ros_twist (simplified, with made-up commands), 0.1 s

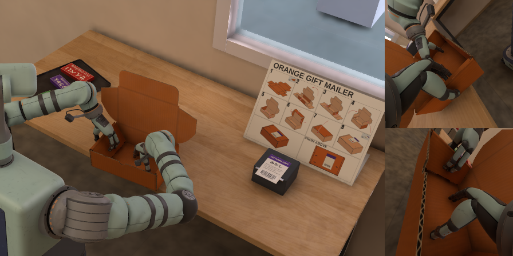R 557 -30 12, 2 2 -100, 46 89 2, 81, tips 13 -10 103, 18 88 105, 4 92 104. L 528 108 47, -1 8 -100, -14 99 8, 34, tips 13 -18 104, 18 -64 105, 4 -65 105. Base. Camera -511 -821 1323, 66 38 -65, 54 -84 6

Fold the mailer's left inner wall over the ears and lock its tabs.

right_twist: {linear: {x: 0.000, y: 0.000, z: 0.000}, angular: {x: 0.00, y: 0.00, z: 0.00}}
right_gripper: {position: 0.072}
right_thumb: {thumb_x: -0.009, thumb_y: -0.009, thumb_z: -0.009}
right_index: {index_x: 0.000, index_y: 0.000, index_z: 0.000}
right_middle: {middle_x: 0.000, middle_y: 0.000, middle_z: 0.000}
left_twist: {linear: {x: -0.002, y: 0.020, z: -0.002}, angular: {x: -0.23, y: -0.05, z: 0.00}}
left_gripper: {position: 0.025}
left_thumb: {thumb_x: 0.000, thumb_y: -0.014, thumb_z: -0.005}
left_index: {index_x: 0.000, index_y: 0.000, index_z: 0.000}
left_middle: {middle_x: 0.000, middle_y: 0.013, middle_z: -0.003}
cmd_vel: {linear: {x: 0.000, y: 0.000}, angular: {z: 0.00}}
